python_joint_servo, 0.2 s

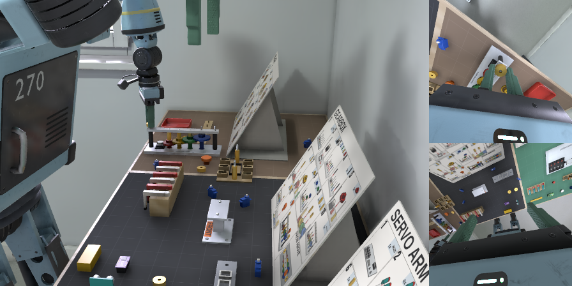R joints 115 14 -69 85 -78 115 -104, 430 -43 479, 0 0 -100, 0 -100 0, 110. L joints 4 121 -74 121 89 -7 -141, 84 579 97, 0 1 -100, -50 87 1, 25. Torso joints 503. Base. Camera 650 -871 600, -22 91 -35, 97 24 0
right.servo_j([2.002, 0.242, -1.209, 1.483, -1.358, 1.999, -1.812])
right.gripper.move(0.110)
left.servo_j([0.072, 2.111, -1.287, 2.107, 1.551, -0.126, -2.456])
left.gripper.move(0.025)
torso.move(0.503)
base.move(0.000, 0.000, 0.000)

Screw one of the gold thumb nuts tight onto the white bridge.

right.servo_j([1.998, 0.241, -1.211, 1.480, -1.360, 1.997, -1.814])
left.servo_j([0.084, 2.105, -1.289, 2.099, 1.597, -0.140, -2.872])
left.gripper.move(0.013)
torso.move(0.504)
